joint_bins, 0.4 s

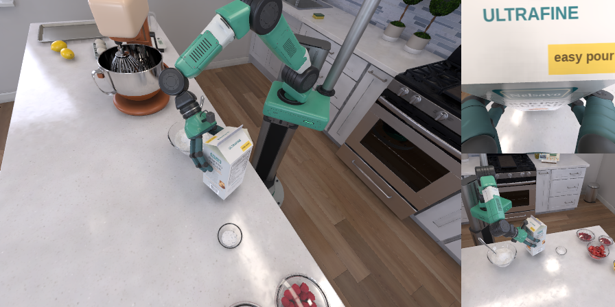R joints 39 42 85 48 74 -38, 568 -173 148, 31 68 -67, 92 -40 1, 90, tips 18 -55 146, 18 51 147, -18 51 147, -18 -55 146. Torso joints 835. Camera 942 -56 652, -62 -14 -77, -32 94 9

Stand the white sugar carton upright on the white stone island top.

127 135 134 131 119 118 152 128 128 128 128 128 128 128 128 128 128 128 128 128
